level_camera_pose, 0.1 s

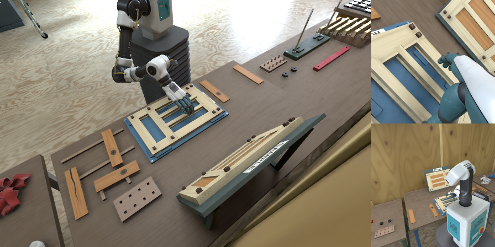R -67 675 643, 2 100 -2, 78 -3 -63, 96, tips 15 -29 113, 21 122 114, 4 122 115, -12 122 112, -29 119 91. Base. Camera 1560, -5 79 61, 100 6 0
R483669411502600498578497437096t500500500i500500500m500500500r500500500l500500500 B500500500

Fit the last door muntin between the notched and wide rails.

R487669410502600499592498461096t500503502i500498502m500499500l501500500
